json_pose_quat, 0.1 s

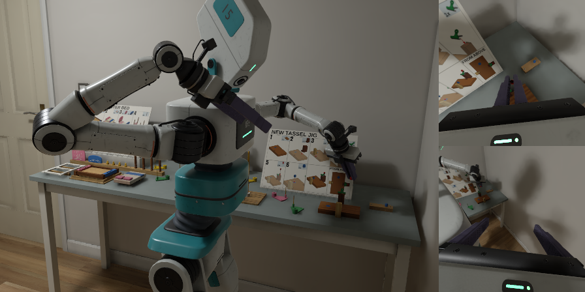R 217 -214 1269, 61 52 -60, 66 -75 3, 128. L 466 497 943, 30 51 -81, 86 -50 0, 10. Base. Camera 454 -1123 1435, -32 92 -24, 94 33 1
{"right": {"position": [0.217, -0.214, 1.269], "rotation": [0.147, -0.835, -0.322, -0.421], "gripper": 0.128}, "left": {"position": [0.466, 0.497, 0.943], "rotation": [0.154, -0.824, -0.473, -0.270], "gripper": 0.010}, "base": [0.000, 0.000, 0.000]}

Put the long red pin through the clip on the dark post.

{"left": {"position": [0.434, 0.486, 0.944], "rotation": [0.157, -0.824, -0.475, -0.266], "gripper": 0.000}}
